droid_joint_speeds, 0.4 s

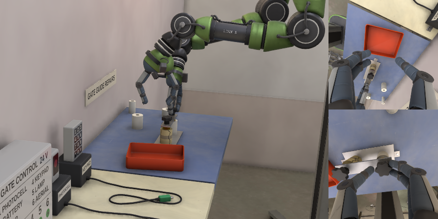R joints -16 5 70 41 -65 96, 462 -42 102, 0 -1 -100, -7 -100 1, 33, tips 0 -29 146, 12 21 147, -12 21 147. L joints 0 -10 104 -13 -56 -160, 466 239 206, 0 0 -100, 96 28 0, 55, tips 0 36 145, 12 -35 147, -12 -35 147. Torso joints 839. Base. Camera 161 1812 633, 17 -95 -27, -98 -19 4

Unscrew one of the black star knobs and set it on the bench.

[-0.03, 0.38, -0.51, -0.28, -1.01, -1.47, 0.92, 0.000, 0.091, -0.042, 0.000, -0.063, -0.030, 0.000, -0.058, -0.028, 0.00, -0.01, 0.01, 0.00, 0.00, 0.00, 0.56, 0.000, 0.000, 0.000, 0.000, 0.000, 0.000, 0.000, 0.000, 0.000, 0.000, -0.001, 0.000, -0.001]
